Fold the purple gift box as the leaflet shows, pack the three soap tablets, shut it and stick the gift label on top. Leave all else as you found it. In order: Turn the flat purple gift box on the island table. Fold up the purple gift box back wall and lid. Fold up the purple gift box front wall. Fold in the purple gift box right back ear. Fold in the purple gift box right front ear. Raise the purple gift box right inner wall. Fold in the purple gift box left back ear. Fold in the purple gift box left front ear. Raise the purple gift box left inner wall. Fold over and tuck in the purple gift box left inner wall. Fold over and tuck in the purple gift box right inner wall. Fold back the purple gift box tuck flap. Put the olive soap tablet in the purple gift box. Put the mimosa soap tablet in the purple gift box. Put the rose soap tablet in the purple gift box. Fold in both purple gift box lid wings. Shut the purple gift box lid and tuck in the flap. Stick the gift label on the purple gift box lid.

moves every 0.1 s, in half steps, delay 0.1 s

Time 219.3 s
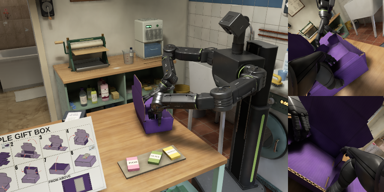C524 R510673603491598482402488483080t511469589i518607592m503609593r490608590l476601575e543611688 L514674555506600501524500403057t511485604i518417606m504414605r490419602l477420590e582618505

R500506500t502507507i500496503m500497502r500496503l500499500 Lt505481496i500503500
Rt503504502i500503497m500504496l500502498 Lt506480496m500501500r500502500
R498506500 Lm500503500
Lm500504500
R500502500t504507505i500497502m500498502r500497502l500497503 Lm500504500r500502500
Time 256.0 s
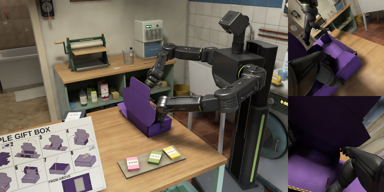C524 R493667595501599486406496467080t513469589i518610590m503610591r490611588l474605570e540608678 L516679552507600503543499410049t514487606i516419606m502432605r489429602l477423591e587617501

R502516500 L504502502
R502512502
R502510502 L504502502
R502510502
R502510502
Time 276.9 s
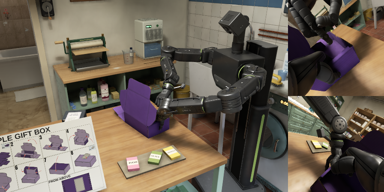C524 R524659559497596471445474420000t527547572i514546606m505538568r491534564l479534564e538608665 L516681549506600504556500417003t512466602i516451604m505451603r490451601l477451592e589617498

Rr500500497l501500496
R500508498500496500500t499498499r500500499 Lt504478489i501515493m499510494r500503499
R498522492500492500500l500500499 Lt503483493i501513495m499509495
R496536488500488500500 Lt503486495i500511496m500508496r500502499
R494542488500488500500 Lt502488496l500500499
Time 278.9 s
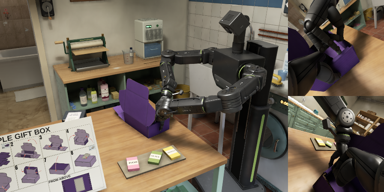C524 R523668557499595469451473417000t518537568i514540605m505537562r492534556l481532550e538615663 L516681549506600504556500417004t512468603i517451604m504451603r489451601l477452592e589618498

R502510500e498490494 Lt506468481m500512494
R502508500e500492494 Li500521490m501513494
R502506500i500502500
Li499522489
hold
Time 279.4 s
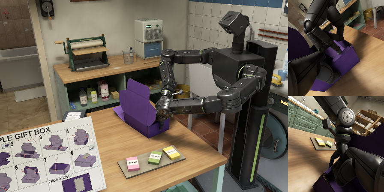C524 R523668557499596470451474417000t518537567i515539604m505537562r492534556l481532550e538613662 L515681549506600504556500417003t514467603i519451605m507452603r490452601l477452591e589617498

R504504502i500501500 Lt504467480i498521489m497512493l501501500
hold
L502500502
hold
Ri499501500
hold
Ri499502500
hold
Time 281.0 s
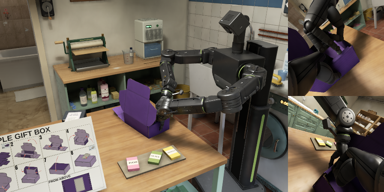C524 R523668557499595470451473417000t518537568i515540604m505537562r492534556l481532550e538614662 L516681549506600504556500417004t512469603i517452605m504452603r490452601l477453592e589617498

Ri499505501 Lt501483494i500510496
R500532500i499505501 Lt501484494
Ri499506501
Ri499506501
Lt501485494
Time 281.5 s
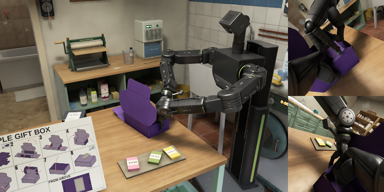C524 R523669557498595469451473417000t518537568i514540604m505537562r492534556l481532550e538614663 L516681549506600504556500417004t512469604i518451605m504452603r490452601l477453592e589618499

Ri499507501
Ri499507501
Ri499508501
Ri498508502
R502524500i498509502 Lt503474488i499516493m500508496r500503499
R502516500 Lt505466480i499520489m500511494r501504498
R500506500i498510502 Li498521489l500501499
R500496500 Lt505465479i497522489m500512494l500502499
R500480500i498510502 Lr500503499
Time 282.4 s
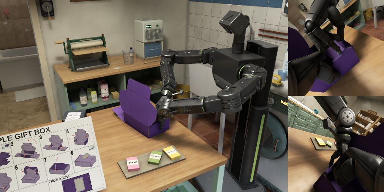C524 R524669557499595470451474417000t518537568i514541605m505537562r492534556l481532550e538614663 L516682549506600504556500417003t513468603i517452604m504452603r490453601l477453591e589618499

R500462500i498510502
R502444500i499506501 L502500500
R504434502i501497499e504444502
R493434514496508506500i501494499 L504500502500508502500
R477438533491522518500 L504500504500522502500
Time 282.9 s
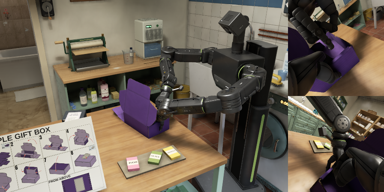C524 R523660557499596471451474417000t518537568i514543605m505537562r492534556l481532550e538609663 L516681549506600504556500417003t513468603i518452605m505452603r490453601l477454591e589617498

R460444553485536529500 L504500506500536500500
R447446566481546537500i500499500 L504500510500546500500e473516527
R445448570477548539500 L502500512500546500500t503466479i499524487m499512493
R445450568477548539500 L502500512500544500500
R456458556481540533500 L502500510500536500500
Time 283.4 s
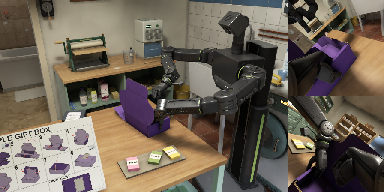C524 R514649567473589464439455434000t518537568i515540605m505537562r492534556l481532550e539610673 L516681550507600502534500406003t515467603i517451605m502454603r490455600l477455591e586620501

R469470539487528524500 L502500508500526500500
R483484521491516514500
hold
Lt502467480r500501500
hold
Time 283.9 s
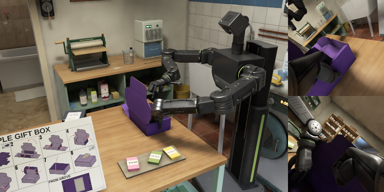C524 R508644573456582463437443448000t518537568i515539604m505537562r492534556l481532550e540615678 L516681551507600501520500402002t514467603i516451605m501454603r490456600l477455591e583621505

hold
R480496489500492500500
R457494478500484500500e496486490
R437492470500480500500
R433492467500480500500 Lt501467480r500502500
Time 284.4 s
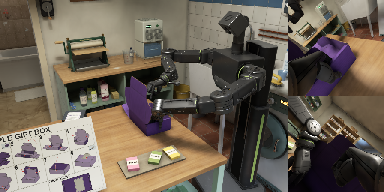C524 R503644571458582461440443444000t518537568i515539604m505537562r492534556l481532550e540614676 L516681551507600501520500402002t514467603i516451605m501454603r490456600l477455591e583621505

R435494470500486500500
R437496470
R439498472 Lt500467480r501503499
R439500472
R439500472e494494452
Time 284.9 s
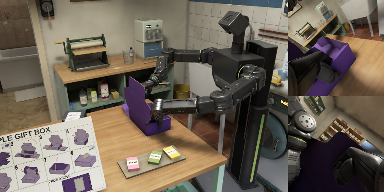C524 R492643565461582459443443440000t518537568i515539604m505537562r492534556l481532550e539612671 L516681551507600501520500402002t513468603i516451605m501454603r490456601l477455591e583621505

R439502470e494494446
R441500470e496492446
R443500472e498492446
R459500480
hold
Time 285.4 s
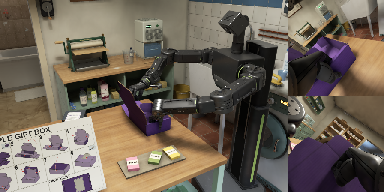C524 R480644559461582459443443440000t518537568i515538604m505537562r492534556l481532550e537611662 L516681551507600501520500402002t513468603i516451605m501454603r490456601l477455591e583621505

hold
hold
Ri499503501
hold
R516496509i499504501 Lt500466480m503511494r500504498
R541492522i499505502
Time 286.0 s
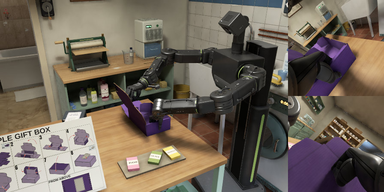C524 R478644558461582459443443441000t518537568i515538604m505537562r492534556l481532550e537610659 L516681551507600501520500402002t513468603i516451605m501454603r490457600l477455591e583621505

R567490533
R583488541i499504501
R586488547 Li500525486m504512493
R584490551i500499500e511496570
R569502569502498494500i500497499
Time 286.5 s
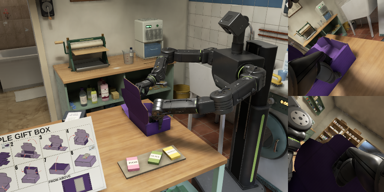C524 R490642565460582458443442441000t518537568i514543605m505537562r492534556l481532550e538611669 L516681551507600501520500402002t513468604i517451605m501454603r489457600l477455591e583621505

R543518592507498486500
R518536615509498480500 Lt499465479
R501546632511498474500
R495552642511498472500e544470600
R493554646511498470500e549464594
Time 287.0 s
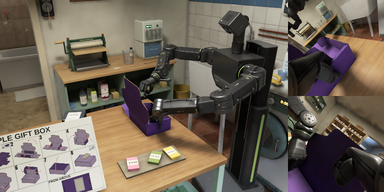C524 R497647584469587462439451438000t518537568i515540604m505537562r492534556l481532550e543610686 L516681551507600501520500402003t513468604i517451605m501455603r489457600l477455591e583621505

R493554646511498472500e549454580
R491556646513498470500e548448566 Lm503511494r501504498
R491560628511498474500e538464549
R492566596e523492531
R496562558504500490500
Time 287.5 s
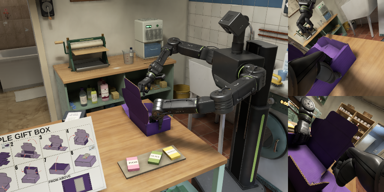C524 R495659611486594468432468434000t518537568i515540604m505537562r492534556l481532550e552602702 L516681551507600501520500402003t513468604i517451605m501455603r490457600l477455591e583621505

R499546530502500494500
R502528512
hold
hold
hold
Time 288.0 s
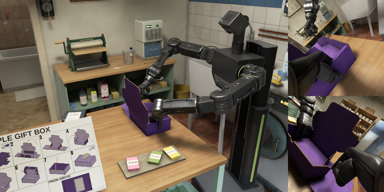C524 R495667617490595469431471433000t518537568i515540604m505537562r492534556l481532550e553604704 L516681551507600501520500402003t513468604i517451605m501455603r490457600l477455591e583621505

hold
R504516500
R504534498
R504546492502502500500
R503546482 Lt499465478m503510495r501505497
R501532470504504502500
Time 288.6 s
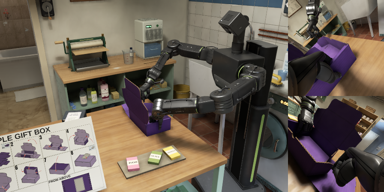C524 R495672616490595470431471434000t518537568i515540604m505537562r492534556l481532550e553607704 L516681551507600501520500402003t513468604i517451605m501455603r490457600l477455591e583621505

R501518460504504502500
R504506454506504502500
R508500452508506502500 Lm502509495
R514498452510506502500i500499500
R520498455510506504500
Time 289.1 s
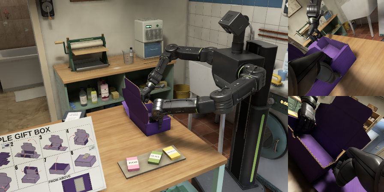C524 R495675609488596474429473434000t518537568i515540604m505537562r492534556l481532550e549613699 L516681551507600501520500402003t513468604i517451605m502454603r490457600l477455591e583621505

R526498457510506502500
R531498461510506502500i500501500
R535498467510506502500
R541500472510506502500
R543500478510506502500i500501501e489500478
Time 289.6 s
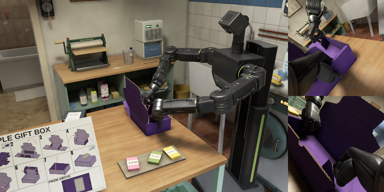C524 R501675601485597482427477436000t518537568i515538604m505537562r492534556l481532550e546616693 L516681551507600501520500402003t513468604i517452605m502454604r490457600l477455591e583621505

R541500484510506502500t500501500i500501500
R530500491
Ri499502501
R508498498 Li499523487m502509495
hold
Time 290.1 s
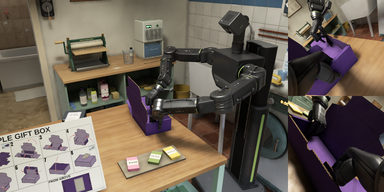C524 R506675599484598486425479437000t518538567i514541605m505537562r492534556l481532550e545616691 L516681551507600501520500402003t512468604i517452605m502454604r490456600l477455591e583621505

hold
Lm501508495r501506496
hold
R506500502t500499501
R508500502
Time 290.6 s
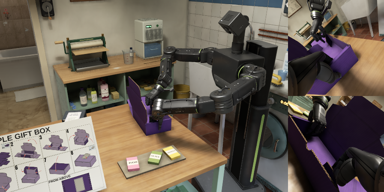C524 R506675599484598486425479437000t518538567i514541605m505537562r492534556l481532550e545616691 L516681551507600501520500402003t512468604i518452605m503453603r490455600l477455591e583621505

R512500504 Lm501508497r500506497
hold
R496500506
R482498509
R471494523494502500500t500499500
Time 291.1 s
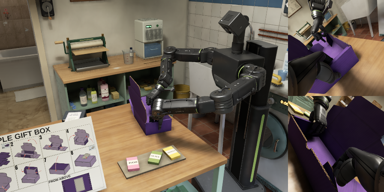C524 R507675599484598486425479437000t518537568i514541605m505537562r492534556l481532550e545616692 L516681551507600501520500402003t512468604i518452605m505453604r489454600l477455591e583621505

R469486537490504500500
R470480549486506499500
R474472555484506497500
R480460559486504497500
R486448562490500500500t500501500e534468551 Le496502504
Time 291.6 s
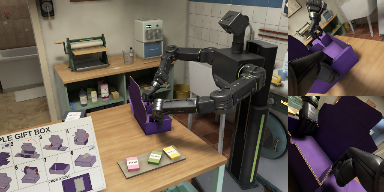C524 R501671608485597479423475441000t518536568i514541605m505537562r492534556l481532550e550615700 L516681551507600501520500402003t512468604i518452605m505453604r489454600l477455591e583621505

R490438562492498500500e538458551
R492434560494498500500
R494446544
R497464528
Lt501466479i499522488m500508496r501507496
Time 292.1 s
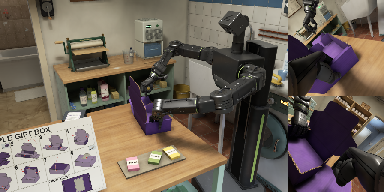C524 R499661618485596475424473441000t518537568i514541605m505537562r492534556l481532550e556609708 L516681551507600501520500402003t512468604i518452605m505453604r489454600l477455591e583621505

hold
hold
R502498500
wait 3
R497502522502490502500 Lt500473486i500517492m499506497r501505497
R490506544506482504500 Lt499490497i500506498m500502499r500502499
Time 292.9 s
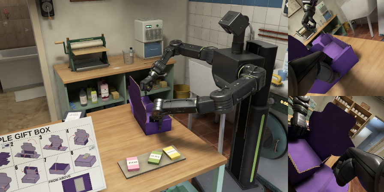C524 R499660619485596475424473441000t518537568i514541605m505537562r492534556l481532550e557608709 L516681551507600501520500402003t512468604i517452605m505453604r489454600l477455591e583621505

R486508562508474508500 Lt500501500i500499500m501500500r500499500l500499500
R483508569510472508500 Lt500501500m501499500r500499500l500498500
R481508569510472510500 Lt500501500i500498500m500498500r500498500l500497500
R481508571512472508500 Lt500501500i500498500m500498500r500498500l500497500
R481508569512472510500 L502498500t500506500i500494500m500494500r500494501l499493500
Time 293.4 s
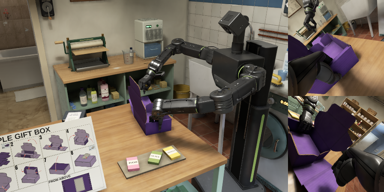C524 R496661631485596478436473428000t518537568i514541605m505537562r492534556l481532550e563606714 L516681551507600501520500402008t512471604i516449605m505450604r489452600l477453591e583621505

R481508569512470508500 Lt500513500i501487500m500489501r500489502l498487501
R483508569510470510500 Lt500517500i501483500m499484501r500483502l499484502
R483508569510470510500 Lt501518500i501483500m499483501r500481501l500481501
R483508569510470510500 L502498502500498502500t501517500i500483500m499481500r501484501l500483499
R483508569512470508500e504514502 L502498504500494504500t500517500i500483500m499481500r500481500l500483496
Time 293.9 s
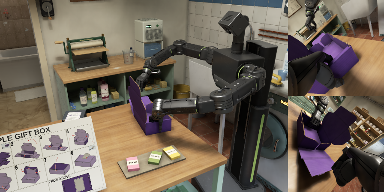C524 R492663644483597481451475416000t518537568i514541605m505537562r492534556l481532550e566610718 L516681552507600501520500402042t512488604i517432605m504434606r489435602l476434593e583621505

R485512568510470508500e500510500 L502500506500492504500t500517499i500487500m499482500r500483500l501485494
R486516566510472508500 L502500506500490506500t500512498i500492499
R486520564510472510500 L504502506500488506500t500507499i500496499r500493499l500494497
R486526562510474508500 L504500508498488506500i500497499
R490538546508480506500 L504500508498488504500
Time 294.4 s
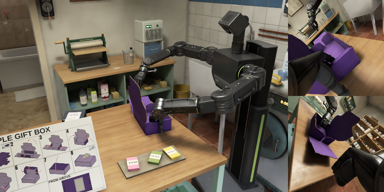C524 R488666657481597484470479407000t518537568i514541605m505537562r492534556l481532550e567613718 L515682553504600501525500403081t513509603i517413605m503410606r489412602l477413586e584621503

R493552530506488504500 L502500508498490504500r500499500
R497562516504494502500 L502502508500490504500
R500562508 L502502506500490506500
R502546504502498502500
R502528502
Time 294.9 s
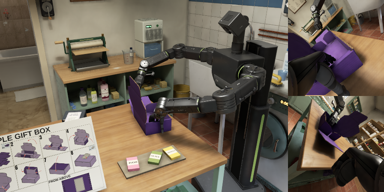C524 R486677664480597486480481404000t518537568i514541605m505537562r492534556l481532550e565618717 L515682555501600500533500406081t512511603i518411604m503410606r489410602l476412586e586620502

hold
hold
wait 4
R504498498 L504498498
hold
hold
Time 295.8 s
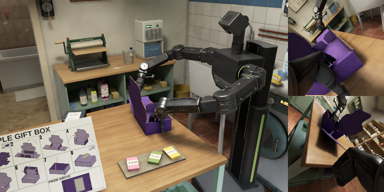C524 R486680664479597486480482404000t518537568i514541605m505537562r492534556l481532550e564619716 L515682555500600500534500406081t512511603i518411604m503410606r489410602l476412586e586620501

R502496498
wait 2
R502498498
Rt502501501i500504501m500500501
Rt512511506i499526503m499499513r500499505l500500501
Rt522524506i501553497m498524538r499505526l500499511
Rt526534501i503565483m498569536r496539544l494518533
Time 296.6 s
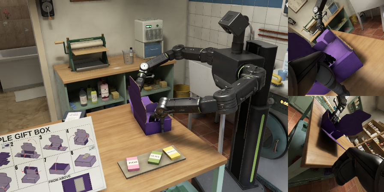C524 R486680664479597486480482404000t521540570i514548607m505536566r492533557l481532551e564619716 L515682555500600500534500406081t512511603i518411604m503410606r489410602l476412586e586620501

Rt519536492i505552475m499585511r495583524l486555530
Rt509529485i508528481m500564488r495576502l485565511
Rt498518487l489548491
Rt497507494m501509492l498520488
Rt497502500i501502497m500506494r499506495l501508494
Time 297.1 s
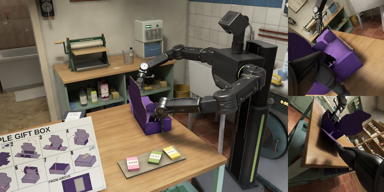C524 R486680664479597486480482404022t550586563i521618585m503623591r486613589l466593580e564619716 L515682555500600500534500406081t512511603i518411604m503410606r489410602l476412586e586620501

R502506498t499499502i500502497l501504497 L504502498
R502520498498500498500t499500501r499504497l500503497 L504506498
R502536498496500498500t497501500r500503497l500502498 L502510498
R502546498t496502500r500502498 L502510500
R504544494494500500500t499501500 L502512500
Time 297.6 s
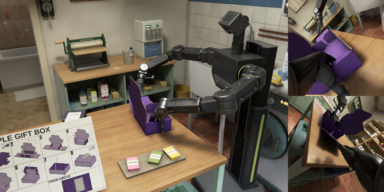C524 R486682664480597485480481404024t547587563i522620581m503629586r485621583l467602572e564620716 L516683554500600500534500406081t512511603i518411604m503410606r489410602l476412586e586620501

R507538486492500498500t501500500 L502512500
R511530474490500498500 L502512500
R513526466490500498500t502499500e496530490 L502512498
R513518460490500498500t499500500e494528490 L502512498
R516512459490500498500t501500500e498526492 L502512498
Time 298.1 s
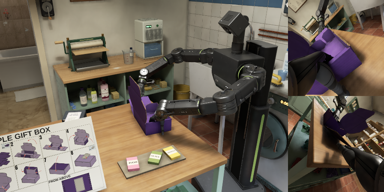C524 R487690661481596480480476405024t546587563i522620581m503629586r485622582l467603572e563625714 L515685554500600500534500406081t512511603i518411604m503410606r489410602l476412586e586621502

R516504457490500498500e500522494 L502514500
R516500457492500498500e498518494 L502516500
R513492460494500498500e498512496 L502518500
R511478464496500498500 Lt501499500
R511466468
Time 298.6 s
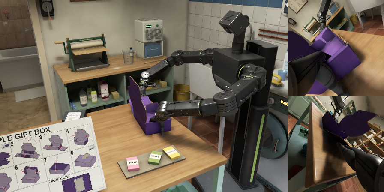C524 R490691652483595474480471407025t547587563i522620581m503629586r485622582l467603572e563629713 L515686554499600502534502406081t512511603i518411604m503410605r489410602l476412586e586623502

R511458470502500500500 Lm500500501
R511454470504500502500
R509452470506500502500 Lt500501500
R509450472508500502500
R509452472510500502500 L504514500
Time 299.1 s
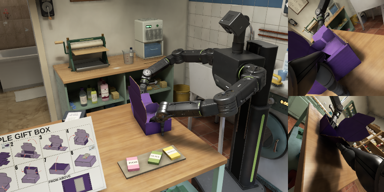C524 R492684647482595475480472406025t547587563i522620581m503629586r485622582l467603572e563625714 L515687554498600503534503406081t513510603i518411604m504410604r489410602l476412586e586623502

R509452470510500502500 Lm499500502
R511454468508500502500
R511456466506500502500
R511458464504500502500i501501499e492472496 Lt499499500
R513462462
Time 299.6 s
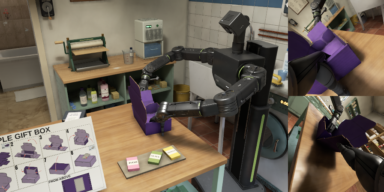C524 R494675641481596481480478405024t547587563i522620582m503629586r485622582l467603572e562620714 L515687554498600503534503406081t513511603i518411604m503410605r489410602l476412586e586623502

R514466458498498500500
R516472457496498498500 Lt500501500m500500502
R516478453492500498500
R516486453490500498500i500502498
R516494451486500495500
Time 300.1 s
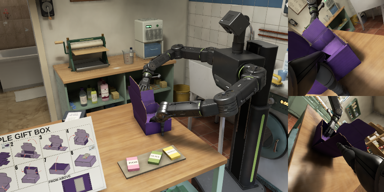C524 R497668633481596481480477405024t547587563i523620582m503629586r485622582l467603572e561617713 L515686554498600503534503406081t512511603i518411604m503410605r489410602l476412586e586623502

R514502458486500495500 Lt501499500
R509502470i501502498
R507502484
Ri501502498
Ri501500499
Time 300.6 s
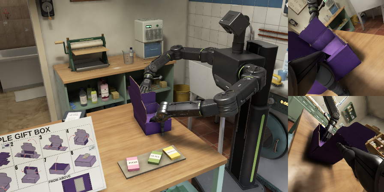C524 R499668626483595474479471407025t547587563i522622580m503629586r485622582l467603572e559618711 L515686554498600503534504406081t513510603i518411604m503410605r489410602l476412586e586623501

hold
hold
Ri501499501
Ri501500501
R498502500
Ri501499502 Lm500500502
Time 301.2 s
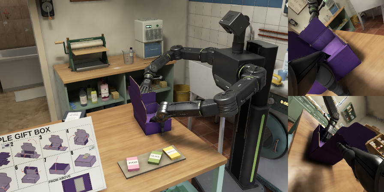C524 R499668625483595474479470407025t547587563i523622580m503629586r485622582l467603572e559618711 L515686554498600503534503406081t513510603i518411604m503410605r489410602l476412586e586623501

R498502500i501500500
Ri500499501
hold
Ri500499501
hold
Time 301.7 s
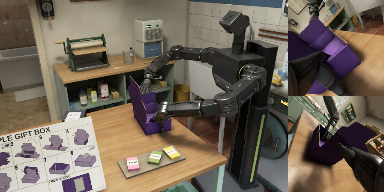C524 R499668625483595474479470407025t547587563i523620582m503629586r485622582l467603572e559618711 L515686554498600503534504406081t513510603i518411604m503410606r489410602l476412586e586623501

Ri500501498
hold
Lm500499501
Ri500502496
Ri501502496
Ri501502495
Ri501503494
Ri501503494
Ri501503494
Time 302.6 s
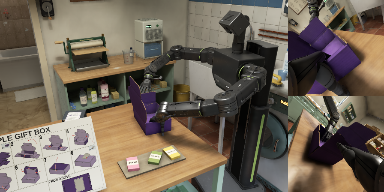C524 R499668625483595474479470407024t547587563i522619581m503629586r485622582l467603572e559618711 L515686554498600503534504406081t513510603i518411604m503410605r489410602l476412586e586623501

Ri501505493
Ri500501499 Lm499499501
hold
Ri500498503
hold
Ri500499502
